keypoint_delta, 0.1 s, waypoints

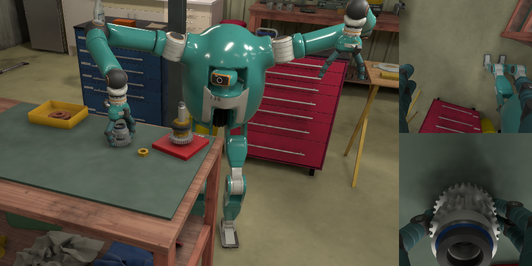R -268 666 1166, 0 100 0, 55 0 83, 69, tips 0 -45 145, 12 41 147, -12 40 147. L 546 420 1268, 0 100 1, -100 0 0, 126, tips 0 75 145, 12 -74 147, -12 -74 147. Base. Camera 698, 2 48 88, 100 -4 0

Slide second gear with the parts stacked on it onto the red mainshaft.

R499501501510499511493500485t500504500i500496500m500499500 L501501501499499498499499498 B500500500
